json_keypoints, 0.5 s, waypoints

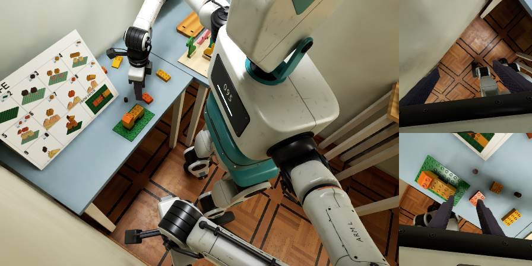R 312 -303 114, 1 0 -100, -39 -92 0, 53. L 355 261 235, 0 0 -100, 0 -100 0, 128. Base. Camera 412 307 927, -29 -40 -87, -93 33 16
{"right": {"points": [310.6, -302.8, 233.6, 325.7, -269.0, 113.7, 297.4, -336.8, 113.6]}, "left": {"points": [354.7, 261.3, 354.9, 354.9, 187.2, 235.0, 354.7, 335.2, 234.8]}, "base": [0.0, 0.0, 0.000]}

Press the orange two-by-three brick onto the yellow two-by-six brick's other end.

{"right": {"points": [283.8, -337.9, 171.0, 314.6, -318.2, 50.9, 252.3, -357.1, 51.0]}, "left": {"points": [354.9, 260.9, 354.7, 355.1, 186.9, 234.7, 354.8, 334.9, 234.7]}, "base": [-0.1, 0.0, 0.000]}
